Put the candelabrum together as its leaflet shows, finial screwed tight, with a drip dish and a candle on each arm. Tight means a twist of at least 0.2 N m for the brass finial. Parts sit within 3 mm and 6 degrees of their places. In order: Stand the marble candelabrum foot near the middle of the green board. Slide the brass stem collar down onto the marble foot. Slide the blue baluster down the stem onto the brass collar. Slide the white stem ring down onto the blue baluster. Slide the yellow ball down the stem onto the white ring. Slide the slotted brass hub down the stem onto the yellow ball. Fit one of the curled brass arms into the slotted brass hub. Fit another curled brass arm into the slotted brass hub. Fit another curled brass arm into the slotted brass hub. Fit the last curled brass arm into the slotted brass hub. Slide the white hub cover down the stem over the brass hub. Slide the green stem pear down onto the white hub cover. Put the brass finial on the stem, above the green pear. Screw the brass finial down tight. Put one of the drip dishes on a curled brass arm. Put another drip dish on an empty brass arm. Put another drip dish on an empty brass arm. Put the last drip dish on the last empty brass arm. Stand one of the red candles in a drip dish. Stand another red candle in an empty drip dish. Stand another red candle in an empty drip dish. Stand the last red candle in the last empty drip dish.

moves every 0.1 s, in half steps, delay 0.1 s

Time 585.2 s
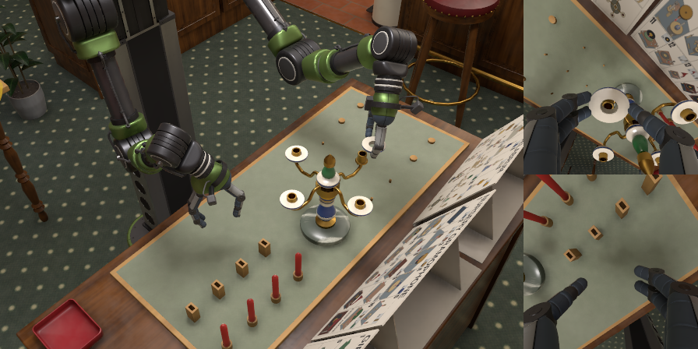C546 R463741450507599488402504480065t500458645i512541646m488541646e404740509 L555714481492600502489501401049t500532645i512466647m488466647e514706553

L497496508500498500500
hold
L500498502500500500500
L498498502
hold
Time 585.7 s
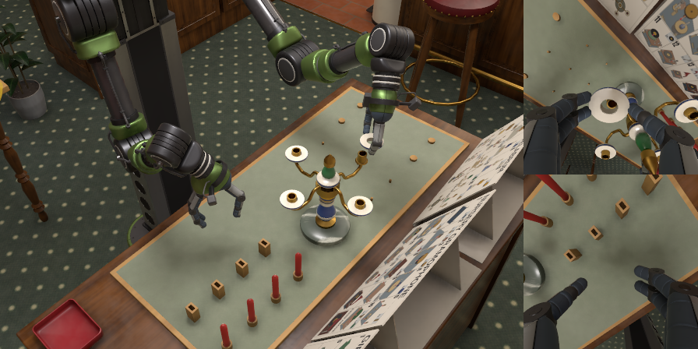C546 R463741450507599488402504480065t500458645i512541646m488541646e404740509 L555714482491600503490502401049t500532645i512466647m488466647e514706553

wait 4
L498500502
hold
hold
L490500501
L482504499500500498500
L474516496503500496500
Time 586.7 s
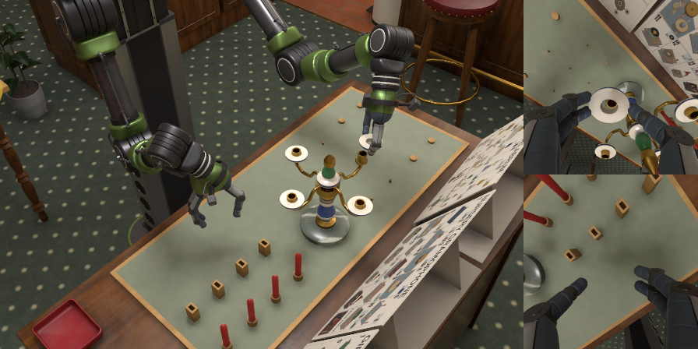C546 R463741450507599488402504480065t500458645i512541646m488541646e404740509 L554714482491600503490502401049t500532645i512466647m488466647e514707553

L472528496
L478532497
L486530500
L494522501
L498518502
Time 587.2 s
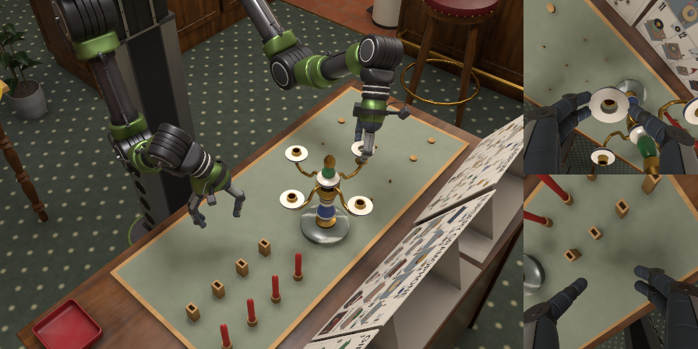C546 R463741449507599488402504480065t500458645i512541646m488541646e404740509 L550720481493600504490503401049t500532645i512466647m488466647e510710554

hold
hold
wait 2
L499504504
L499510504
L499516504
